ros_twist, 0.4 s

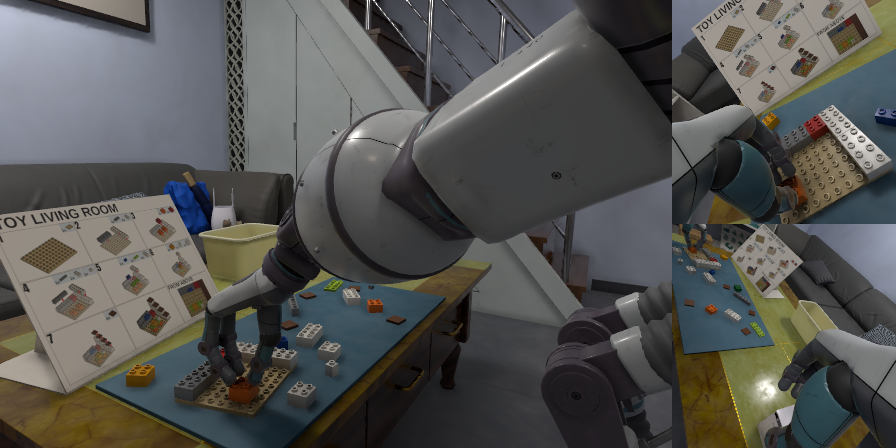R 543 -458 276, 0 0 -100, 70 71 0, 50, tips 22 23 153, 30 93 155, 6 93 154. L 543 448 57, 2 1 -100, -96 -28 -3, 13, tips 22 -41 154, 34 -74 154, 9 -75 155. Camera 105 865 369, 55 -82 -16, -83 -56 1

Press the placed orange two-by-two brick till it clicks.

right_twist: {linear: {x: 0.000, y: 0.000, z: 0.000}, angular: {x: 0.00, y: 0.00, z: 0.00}}
right_gripper: {position: 0.050}
right_thumb: {thumb_x: 0.000, thumb_y: 0.000, thumb_z: 0.000}
right_index: {index_x: 0.000, index_y: 0.000, index_z: 0.000}
right_middle: {middle_x: 0.000, middle_y: 0.000, middle_z: 0.000}
left_twist: {linear: {x: -0.004, y: -0.002, z: -0.028}, angular: {x: 0.00, y: 0.00, z: 0.00}}
left_gripper: {position: 0.013}
left_thumb: {thumb_x: -0.001, thumb_y: 0.001, thumb_z: -0.003}
left_index: {index_x: 0.000, index_y: 0.000, index_z: 0.000}
left_middle: {middle_x: 0.000, middle_y: 0.000, middle_z: 0.000}
